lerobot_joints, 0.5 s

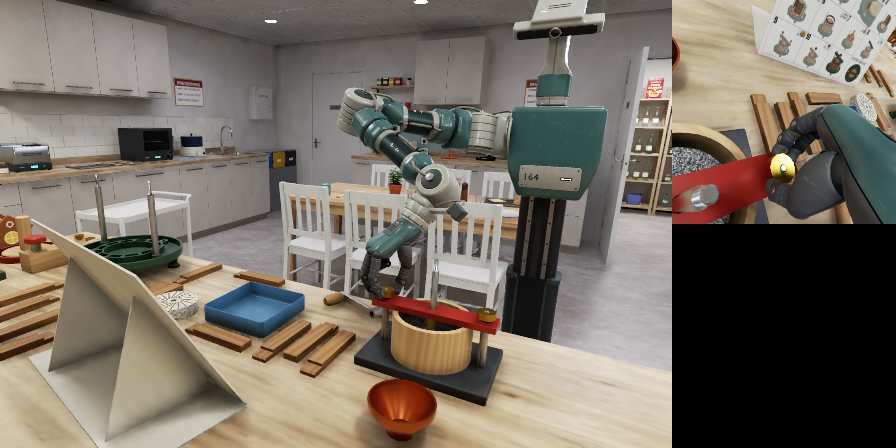R joints 105 45 -125 113 55 -79 118, 535 -208 128, -2 0 -100, 74 -67 -1, 22, tips 16 29 124, 24 65 125, 5 67 124, -10 42 56, -22 41 51. Torso joints 824. Base. Camera 1244 94 447, -83 -50 -24, -51 86 1
{"j1.pos": 104.6, "j2.pos": 45.4, "j3.pos": -124.8, "j4.pos": 112.7, "j5.pos": 55.1, "j6.pos": -78.7, "j7.pos": 117.8, "grip.pos": 23, "thumb_x.pos": 15.7, "thumb_y.pos": 29.1, "thumb_z.pos": 123.6, "index_x.pos": 24.1, "index_y.pos": 65.2, "index_z.pos": 124.6, "middle_x.pos": 5.3, "middle_y.pos": 67.1, "middle_z.pos": 124.3, "ring_x.pos": -10.4, "ring_y.pos": 42.3, "ring_z.pos": 56.0, "little_x.pos": -21.7, "little_y.pos": 41.1, "little_z.pos": 50.8, "t1.pos": 823.6, "forward.pos": 0.0, "left.pos": 0.0, "turn_left.pos": 0.0}

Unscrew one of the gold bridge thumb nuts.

{"j1.pos": 105.3, "j2.pos": 61.4, "j3.pos": -125.3, "j4.pos": 113.0, "j5.pos": 57.2, "j6.pos": -40.7, "j7.pos": 55.0, "grip.pos": 7, "thumb_x.pos": 17.3, "thumb_y.pos": 56.4, "thumb_z.pos": 112.5, "index_x.pos": 21.6, "index_y.pos": 53.8, "index_z.pos": 120.6, "middle_x.pos": 6.0, "middle_y.pos": 54.7, "middle_z.pos": 119.4, "ring_x.pos": -10.6, "ring_y.pos": 42.8, "ring_z.pos": 55.6, "little_x.pos": -21.6, "little_y.pos": 42.0, "little_z.pos": 51.0, "t1.pos": 823.1, "forward.pos": 0.0, "left.pos": -0.1, "turn_left.pos": 0.0}
